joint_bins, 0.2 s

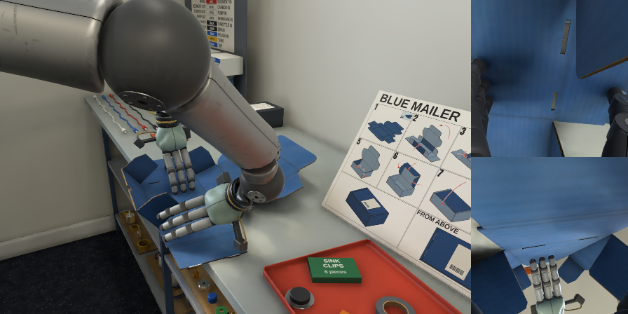R joints 82 39 -122 80 -24 39 -39, 530 -116 817, -16 71 -68, -99 -10 13, 126, tips 0 -103 125, 23 102 129, 0 101 130, -23 101 129. L joints 93 22 -122 90 -58 0 65, 543 125 817, 5 -1 -100, 5 100 -1, 126, tips 0 76 145, 23 -75 146, 0 -74 147, -23 -75 146. Torso joints 757. Base. Camera 254 -783 1265, 43 82 -39, 89 -46 0

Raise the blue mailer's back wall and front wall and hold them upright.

124 124 131 126 133 130 124 255 128 128 128 128 128 128 128 128 128 128 128 128 128 128 128 128 128 128 128 237 128 128 128 128 129 129 128 128 128 128 128 128 128 128 128 128
